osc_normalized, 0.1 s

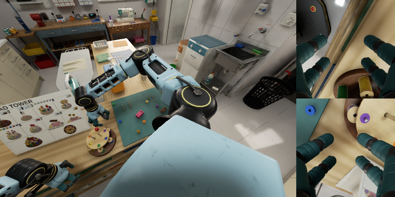R 475 -167 137, 1 0 -100, 1 100 0, 30, tips 19 -23 131, 19 23 131, -19 23 131, -19 -22 131. L 424 108 76, -1 0 -100, 99 -14 -1, 48, tips 19 32 131, 19 -32 131, -19 -32 131, -19 32 131. Base. Head -60 50. Camera 94 -66 683, 32 -55 -77, -86 -51 0

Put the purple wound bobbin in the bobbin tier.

[-0.072, -0.128, -0.031, -0.001, 0.003, -0.070, 0.45, 0.000, 0.000, 0.000, 0.000, 0.000, 0.000, 0.000, 0.000, 0.000, 0.000, -0.007, -0.001, 0.000, 0.000, 0.000, 0.000, 0.000, 0.000, 0.14, 0.000, 0.000, 0.000, 0.000, 0.000, 0.000, 0.000, 0.000, 0.000, 0.000, 0.000, 0.000, 0.000, 0.000, 0.000, 0.000, 0.000]
